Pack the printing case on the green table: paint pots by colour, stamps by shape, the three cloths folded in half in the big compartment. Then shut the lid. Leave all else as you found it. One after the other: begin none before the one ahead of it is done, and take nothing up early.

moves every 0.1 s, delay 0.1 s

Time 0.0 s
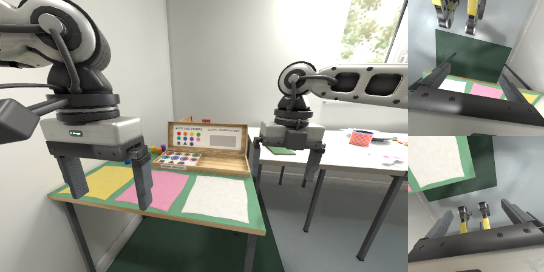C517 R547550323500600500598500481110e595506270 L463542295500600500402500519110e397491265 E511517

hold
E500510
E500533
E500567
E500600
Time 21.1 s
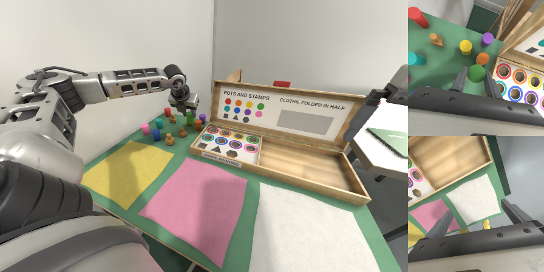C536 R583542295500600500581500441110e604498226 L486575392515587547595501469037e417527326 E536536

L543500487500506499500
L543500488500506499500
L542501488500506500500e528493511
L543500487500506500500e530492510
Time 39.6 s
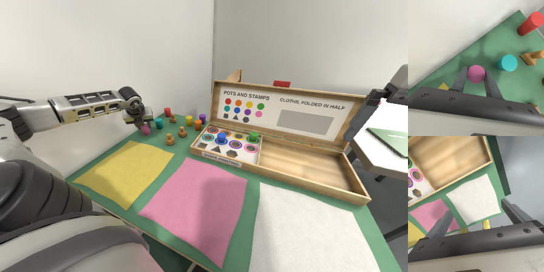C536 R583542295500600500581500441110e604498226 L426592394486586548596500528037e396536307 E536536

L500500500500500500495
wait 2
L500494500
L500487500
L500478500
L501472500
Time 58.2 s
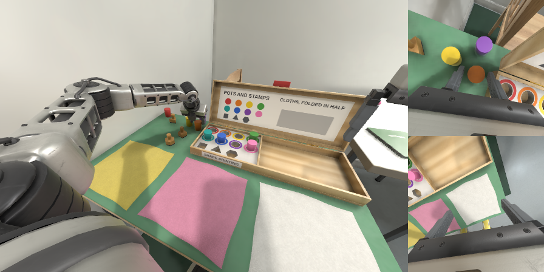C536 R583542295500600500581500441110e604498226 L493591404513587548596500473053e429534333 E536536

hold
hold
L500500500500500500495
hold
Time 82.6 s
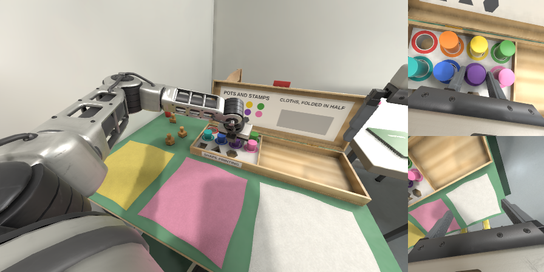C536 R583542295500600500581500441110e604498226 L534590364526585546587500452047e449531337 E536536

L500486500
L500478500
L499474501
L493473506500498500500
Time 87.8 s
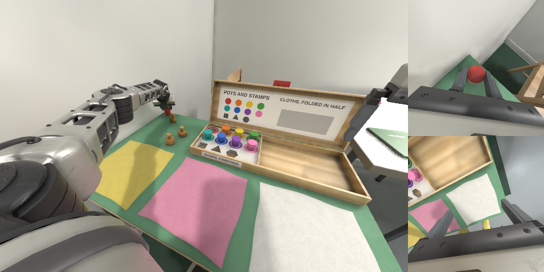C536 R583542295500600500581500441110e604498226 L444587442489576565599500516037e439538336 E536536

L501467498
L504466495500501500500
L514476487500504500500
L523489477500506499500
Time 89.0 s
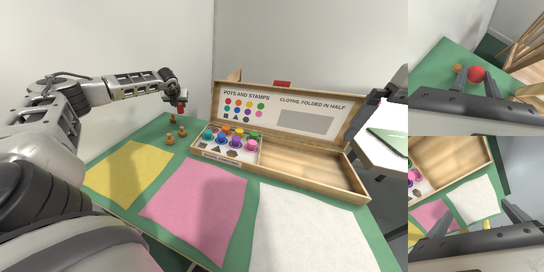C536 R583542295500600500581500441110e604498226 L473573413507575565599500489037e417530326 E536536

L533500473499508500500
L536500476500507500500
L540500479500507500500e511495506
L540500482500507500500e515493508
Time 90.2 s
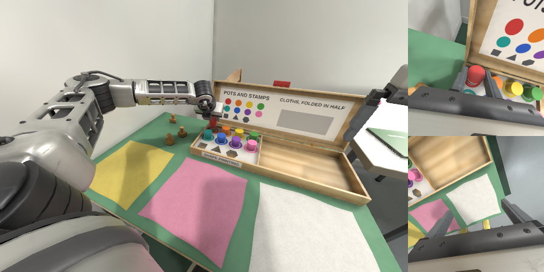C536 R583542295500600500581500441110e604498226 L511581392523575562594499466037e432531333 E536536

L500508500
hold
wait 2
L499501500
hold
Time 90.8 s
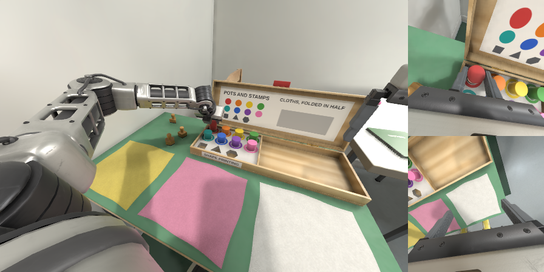C536 R583542295500600500581500441110e604498226 L512583392523575562594499466037e432532333 E536536

L500503500
L500504500
L500505500
L500505500
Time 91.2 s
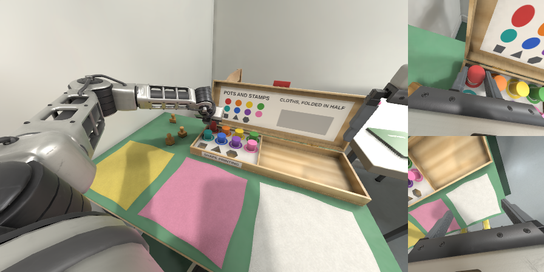C536 R583542295500600500581500441110e604498226 L511584392523575562594499466037e432532333 E536536

L500506500
L500506500e501497500
L500506500e503498501
L500504500
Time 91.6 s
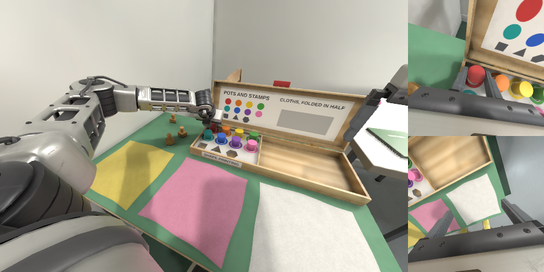C536 R583542295500600500581500441110e604498226 L511587392523575562594499466037e432532334 E536536

L500506499
L500506500
L500506500
L500505500
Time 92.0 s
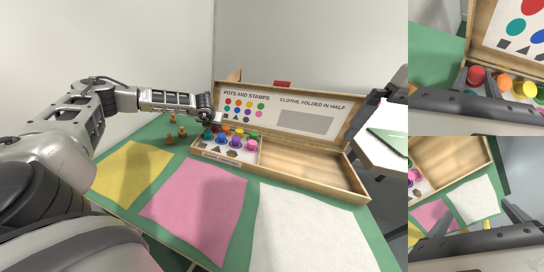C536 R583542295500600500581500441110e604498226 L511589392523575562594499466037e433533334 E536536

hold
hold
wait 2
L500501500499500500510
hold
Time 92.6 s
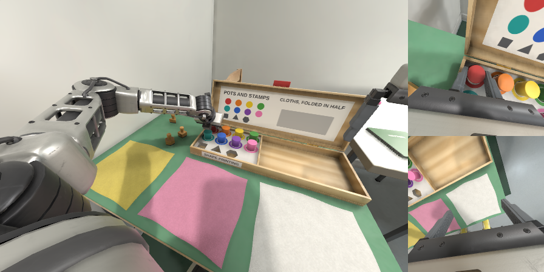C536 R583542295500600500581500441110e604498226 L511590392523575562594500466037e433533334 E536536

L500501500500500500500
hold
hold
hold
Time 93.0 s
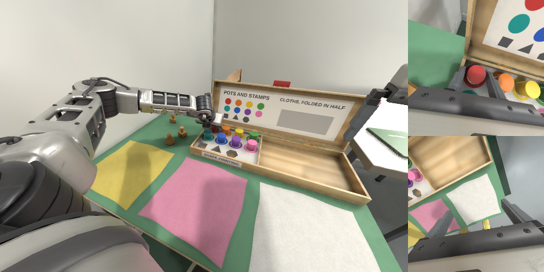C536 R583542295500600500581500441110e604498226 L511590392523575562594499466047e433533334 E536536

L500494500
L500487500
L500478500
L499473500
L491474499499502501500
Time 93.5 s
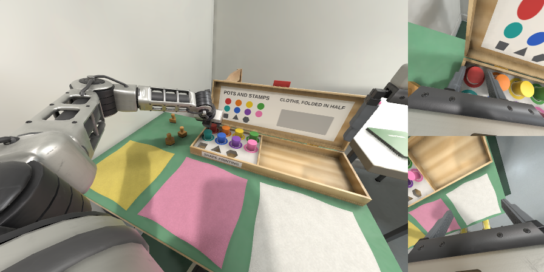C536 R583542295500600500581500441110e604498226 L511583392523575562594499466047e432531333 E536536

L482478499497503502500
L470488498496505502500
L462498497495506502500
L456503497494507503500
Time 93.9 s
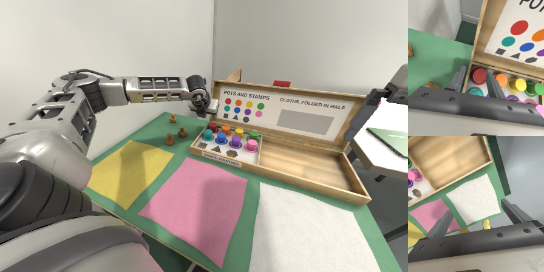C536 R583542295500600500581500441110e603498226 L502576391524579557592500461047e421530329 E536536

L457503497494507503497
L456504496494507503500
L457506496494507503500
L464512497495506503500
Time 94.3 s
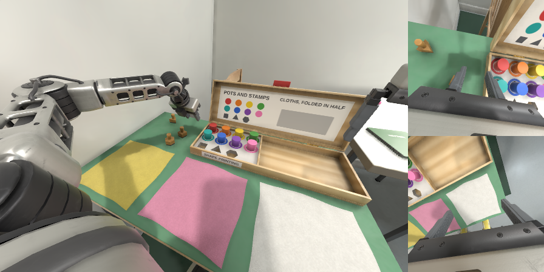C536 R583542295500600500581500441110e604498226 L483578390526584547588500452044e409532321 E536536

L474519498497504502500
L486525499498502501500
L494527500
L499523500
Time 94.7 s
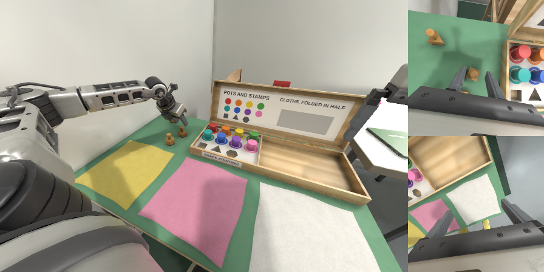C536 R583542295500600500581500441110e604498226 L474586389527587542585500447044e406534318 E536536

L500517500
L501509500
hold
hold
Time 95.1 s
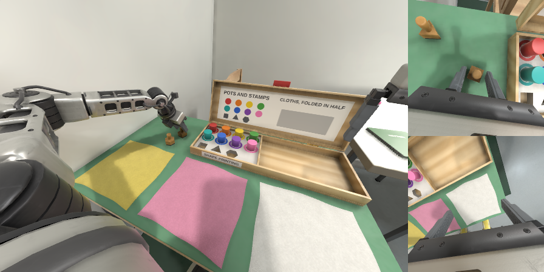C536 R583542295500600500581500441110e604498226 L474592389526587542585500447044e406535318 E536536

hold
L500500500500500500494
hold
L500500500500500500494
hold
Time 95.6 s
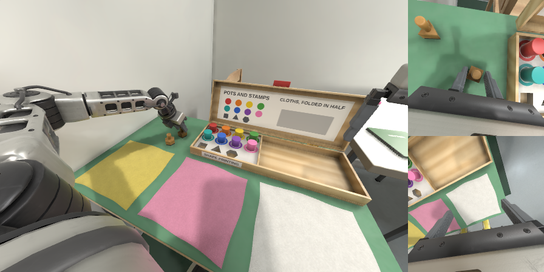C536 R583542295500600500581500441110e604498226 L474592389526587542585500447038e406535318 E536536

L499500500500500500494
hold
L500500500500500500494
hold
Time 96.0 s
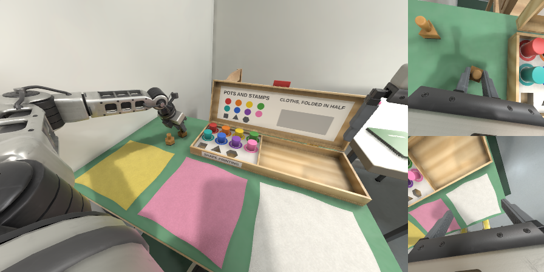C536 R583542295500600500581500441110e604498226 L474592389527587542585500447020e406535318 E536536

L500500500500500500494
hold
hold
hold
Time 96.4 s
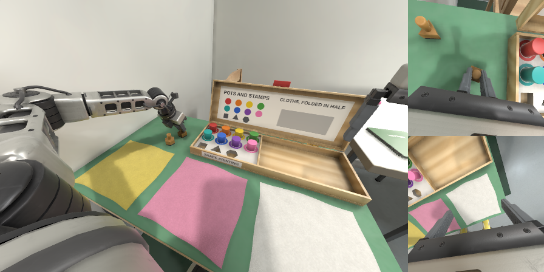C536 R583542295500600500581500441110e604498226 L474592389526587542585500447019e406535318 E536536

L500500500500500500494
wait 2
L500494500
L500487500
L501479500
L501473499
L502469498
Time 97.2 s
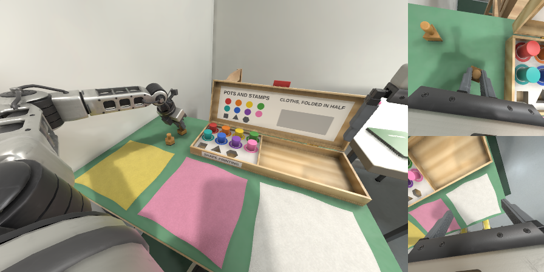C536 R583542295500600500581500441110e604498226 L474586389526587542585500447019e405534318 E536536

L505468495500498500500
L514478486500495500500e504492502
L522490477500491501500
L526497472500489500500
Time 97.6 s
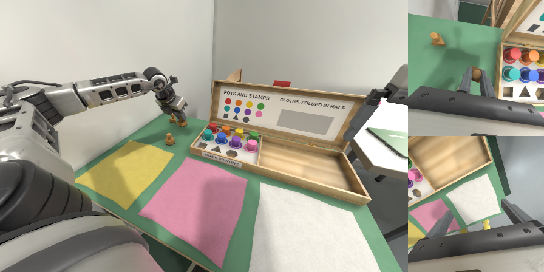C536 R583542295500600500581500441110e604498226 L476576386525587543587500450019e406532318 E536536

L527500470500489500500
L528501469500489500500
L529501470500489500500
L527502471500489500500e523492515
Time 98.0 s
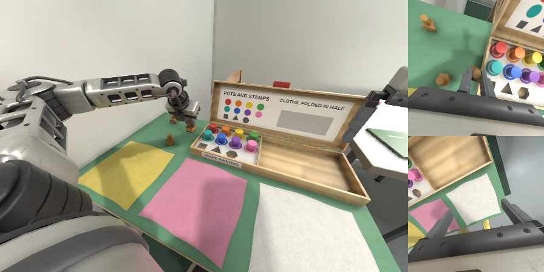C536 R583543295500600500581500441110e604498226 L488576374517587547594500465019e411531322 E536536

L524505474499490500500e522492514
L516511482499494500500e517497510
L508518491499497500500e510502506
L502520497
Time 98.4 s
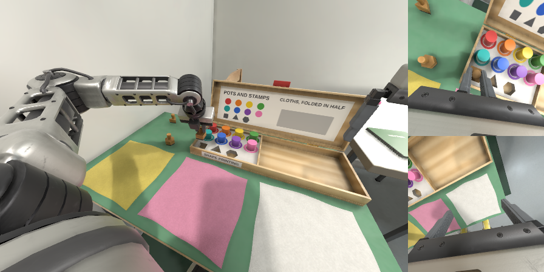C536 R583542295500600500581500441110e604498226 L498579363510587548597501478019e421529328 E536536

L501516499500500499500
L500509500
hold
hold
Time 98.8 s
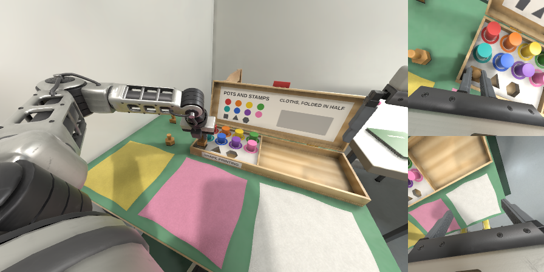C536 R583543295500600500581500441110e604498226 L498584362511587549598500478019e421530328 E536536

hold
L501500500
L501501501500501500500
L501502501500502500500
L500504501
L500505500
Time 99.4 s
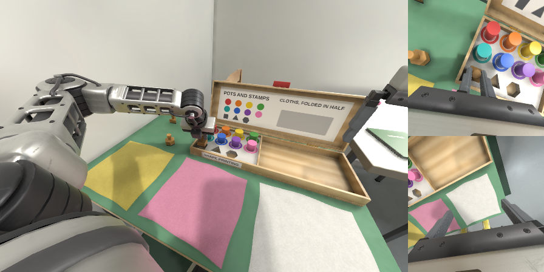C536 R583543295500600500581500441110e604498226 L499585363512587548597500477019e421531328 E536536

L500506500
L500506500
L500505500
L500505500
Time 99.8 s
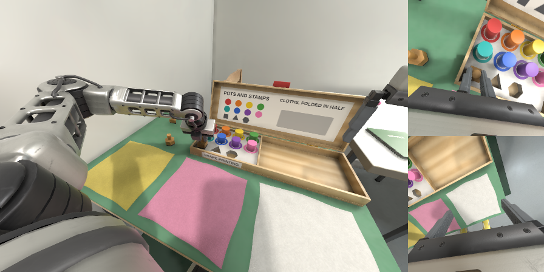C536 R583543295500600500581500441110e604498226 L498588363512587548597500477019e421531329 E536536

L500506500
L500506500
L500506500
L500505500
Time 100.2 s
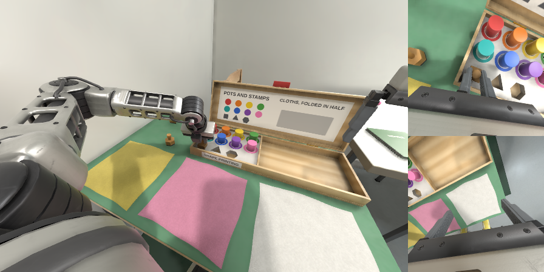C536 R583543295500600500581500441110e604498226 L498590363512587548597500477019e421532329 E536536

L500503500
hold
hold
L500501500500500500513
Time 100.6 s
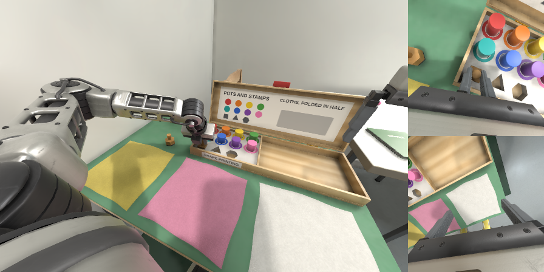C536 R583543295500600500581500441110e604498226 L498591363512587548597500477019e421532329 E536536

hold
L500500500
hold
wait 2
L500494500
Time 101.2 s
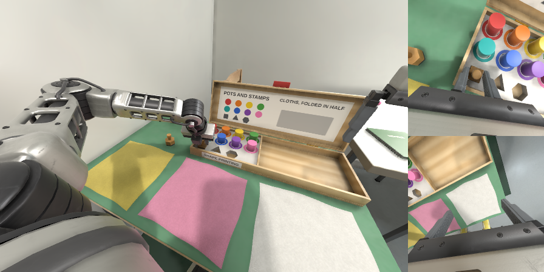C536 R583543295500600500581500441110e604498226 L498591363512587548597500477032e421532329 E536536

L500487500
L500479500
L499475501
L495475507
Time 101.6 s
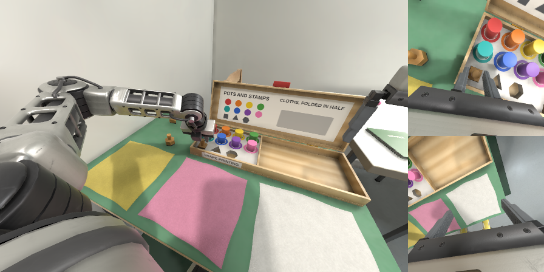C536 R583543295500600500581500441110e604498226 L498585363512587548597500477032e420530328 E536536

L489479515500499500503
L482488525
L478497532500499500503
L476501535
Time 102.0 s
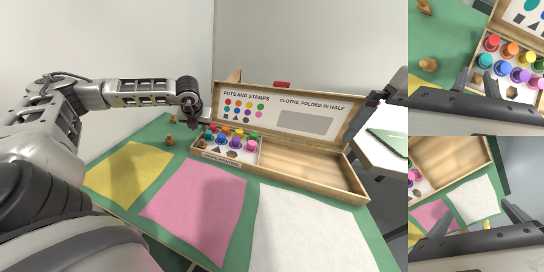C536 R583543295500600500581500441110e604498226 L493577371511587548597500478036e416530326 E536536

L475501535500499500500e492499494
L475501535
L476501536501499500503
L475502535
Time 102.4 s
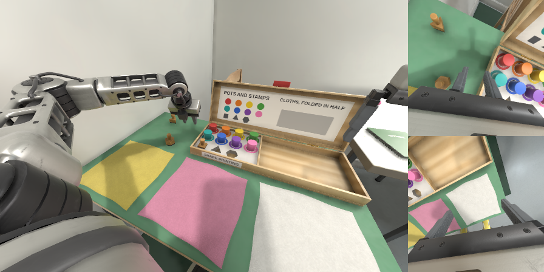C536 R583542295500600500581500441110e604498226 L484577384511587548598500479036e414530324 E536536

L475501535501498501500
L475501535
L476500536500499500503
L476500535
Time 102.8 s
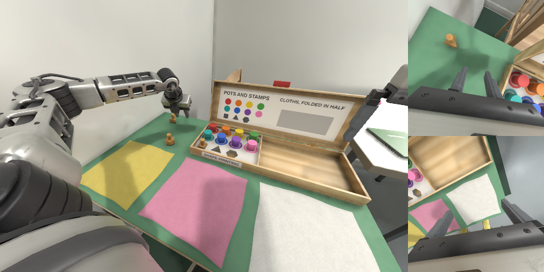C536 R583542295500600500581500441110e604498226 L472578401509587549598501481042e415531325 E536536

L476501535500499500500
L475502535
L477502534501499500500
L481509528
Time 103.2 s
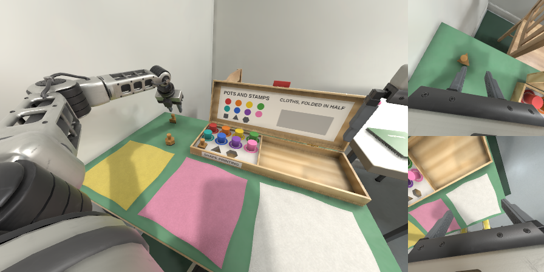C536 R583542295500600500581500441110e604498226 L461579416509587549598500482042e420531328 E536536

L486518520501499500503
L492525511e508504504
L497526504
L500521500
